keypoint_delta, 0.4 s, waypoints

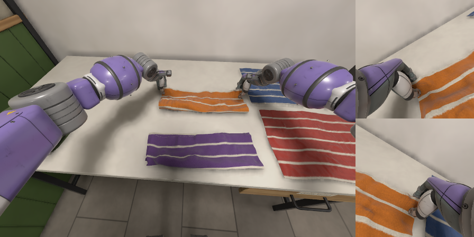R 304 457 514, -11 99 1, 7 0 100, 17, tips 15 31 124, 21 63 125, 4 63 125, -13 64 122. L -71 456 539, 12 99 -1, -7 0 -100, 16, tips 15 -32 124, 21 -62 125, 4 -62 125, -12 -63 122. Base. Head 0 52. Camera 1280, 0 79 62, 100 0 0

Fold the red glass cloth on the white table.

R498497512510506519512494539t500495500i500505500m500505500r500506500 L503498512492504520492493539t500505500i500495500m500495500r500495500 B500500500 E500501
